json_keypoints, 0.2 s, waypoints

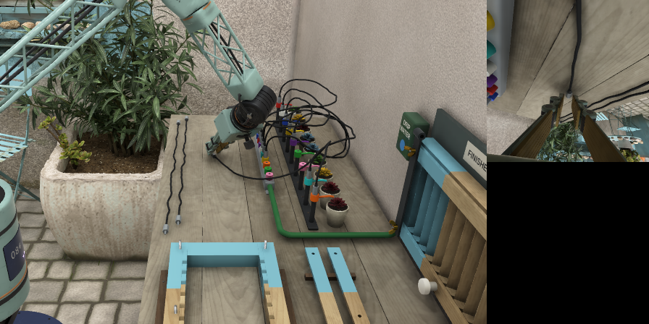R 704 343 39, -33 63 -71, -88 -47 0, 22. Base. Camera 659 -1164 756, 9 89 -45, 100 -7 5
{"arm": {"points": [743.5, 268.3, 124.0, 722.4, 353.3, 39.2, 685.0, 333.5, 39.3]}, "base": [0.0, 0.0, 0.000]}

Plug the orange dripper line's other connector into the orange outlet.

{"arm": {"points": [742.9, 268.6, 118.5, 722.4, 353.3, 33.4, 685.1, 333.5, 33.1]}, "base": [-0.5, 0.0, 0.000]}
